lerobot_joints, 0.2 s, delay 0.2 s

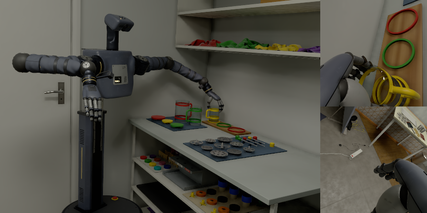R joints 69 101 -68 133 -120 73 -112, 399 -440 240, 0 0 -100, 87 -50 0, 96, tips 15 -12 123, 21 106 124, 4 106 125, -13 107 122, -28 104 102. L joints 61 97 -94 58 147 -37 -57, 344 770 106, 0 0 -100, -98 -18 0, 67, tips 15 -9 125, 21 -91 126, 4 -92 125, -12 -87 122, -28 -89 109. Torso joints 720. Base. Camera 1470 -1411 565, -59 79 -19, 80 60 5
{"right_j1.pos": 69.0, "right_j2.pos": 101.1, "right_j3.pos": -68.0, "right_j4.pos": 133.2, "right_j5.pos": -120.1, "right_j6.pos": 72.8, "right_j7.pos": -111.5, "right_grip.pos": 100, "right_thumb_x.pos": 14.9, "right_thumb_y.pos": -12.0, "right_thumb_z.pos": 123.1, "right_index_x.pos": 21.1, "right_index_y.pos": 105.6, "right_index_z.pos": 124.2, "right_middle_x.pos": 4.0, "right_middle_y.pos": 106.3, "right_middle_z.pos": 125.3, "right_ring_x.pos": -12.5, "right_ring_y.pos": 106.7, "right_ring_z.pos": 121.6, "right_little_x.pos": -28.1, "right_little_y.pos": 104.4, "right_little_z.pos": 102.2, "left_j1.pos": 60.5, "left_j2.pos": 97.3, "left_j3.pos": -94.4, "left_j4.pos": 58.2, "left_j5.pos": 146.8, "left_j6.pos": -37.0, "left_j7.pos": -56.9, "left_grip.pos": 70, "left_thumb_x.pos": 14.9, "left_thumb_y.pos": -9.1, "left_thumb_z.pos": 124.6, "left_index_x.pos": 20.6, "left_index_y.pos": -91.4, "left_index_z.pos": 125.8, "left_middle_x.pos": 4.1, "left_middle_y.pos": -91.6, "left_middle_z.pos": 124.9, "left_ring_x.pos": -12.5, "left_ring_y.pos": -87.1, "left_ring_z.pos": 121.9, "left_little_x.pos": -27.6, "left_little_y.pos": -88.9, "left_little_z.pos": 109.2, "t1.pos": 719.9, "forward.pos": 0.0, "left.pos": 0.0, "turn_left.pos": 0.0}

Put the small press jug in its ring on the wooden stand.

{"right_j1.pos": 69.0, "right_j2.pos": 101.0, "right_j3.pos": -68.0, "right_j4.pos": 133.2, "right_j5.pos": -120.1, "right_j6.pos": 72.8, "right_j7.pos": -111.5, "right_grip.pos": 100, "right_thumb_x.pos": 14.9, "right_thumb_y.pos": -12.0, "right_thumb_z.pos": 123.1, "right_index_x.pos": 21.1, "right_index_y.pos": 105.6, "right_index_z.pos": 124.3, "right_middle_x.pos": 3.9, "right_middle_y.pos": 106.3, "right_middle_z.pos": 125.3, "right_ring_x.pos": -12.6, "right_ring_y.pos": 106.7, "right_ring_z.pos": 121.6, "right_little_x.pos": -28.2, "right_little_y.pos": 104.3, "right_little_z.pos": 102.2, "left_j1.pos": 60.5, "left_j2.pos": 97.3, "left_j3.pos": -94.5, "left_j4.pos": 58.2, "left_j5.pos": 146.9, "left_j6.pos": -37.1, "left_j7.pos": -57.1, "left_grip.pos": 76, "left_thumb_x.pos": 14.7, "left_thumb_y.pos": -5.4, "left_thumb_z.pos": 124.5, "left_index_x.pos": 20.6, "left_index_y.pos": -94.6, "left_index_z.pos": 125.6, "left_middle_x.pos": 4.2, "left_middle_y.pos": -94.8, "left_middle_z.pos": 124.9, "left_ring_x.pos": -12.5, "left_ring_y.pos": -90.7, "left_ring_z.pos": 121.9, "left_little_x.pos": -27.7, "left_little_y.pos": -91.5, "left_little_z.pos": 108.2, "t1.pos": 719.8, "forward.pos": 0.0, "left.pos": 0.0, "turn_left.pos": 0.0}
